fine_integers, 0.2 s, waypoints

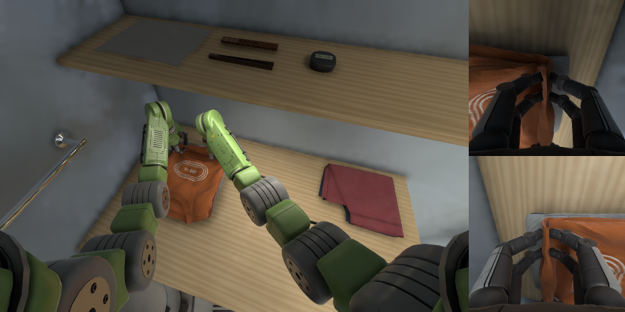R 620 65 88, 22 -6 -97, -94 25 -23, 3, tips 18 -10 144, 18 9 143, -18 9 143, -18 -10 144. L 668 246 87, 22 -6 -97, 94 -25 23, 3, tips 19 9 143, 18 -10 144, -18 -10 144, -18 9 143. Base. Head 0 54. Camera 108 2 796, 58 0 -82, 0 -100 0
62034,6468,8781,-18208,23748,-2766,289,1825,-1006,14401,1842,883,14345,-1842,927,14350,-1842,-975,14390,66848,24598,8717,23424,18006,2059,338,1905,894,14346,1842,-1044,14420,-1842,-964,14398,-1842,881,14295,0,0,0,-9,9498

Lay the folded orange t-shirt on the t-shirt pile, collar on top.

62833,6067,8581,-18471,23706,-2461,0,1846,1850,12511,1842,-2972,11509,-1842,-3012,11382,-1842,2973,11318,67247,24398,8717,23483,18285,1863,0,1856,-1815,12613,1842,2909,11470,-1842,2977,11410,-1842,-3011,11494,12,60,-9,-9,9493
